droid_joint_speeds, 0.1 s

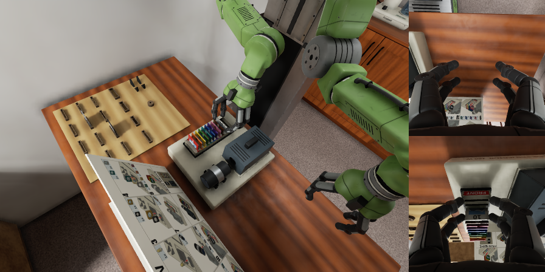R joints -70 -38 59 68 15 -100 12, 258 81 96, 30 0 -96, 0 100 0, 46, tips 19 -31 146, 18 31 147, -18 31 147, -18 -32 147. L joints 54 -24 37 95 53 -138 -91, 258 444 151, 0 0 -100, 0 100 0, 67, tips 18 41 146, 18 -41 146, -18 -41 146, -18 41 146. Torso joints 807. Base. Camera 600 329 623, -39 -39 -83, -78 62 8

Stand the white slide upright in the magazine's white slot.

[0.00, -0.01, 0.01, 0.01, 0.01, -0.01, 0.00, 0.62, 0.000, -0.029, 0.005, 0.000, 0.027, 0.008, 0.000, 0.024, 0.002, 0.000, -0.021, 0.003, 0.00, 0.00, 0.00, 0.00, 0.00, 0.00, 0.00, 0.47, 0.000, 0.000, 0.000, 0.000, 0.000, 0.000, 0.000, 0.000, 0.000, 0.000, 0.000, 0.000, 0.000, 0.000, 0.000, 0.00]
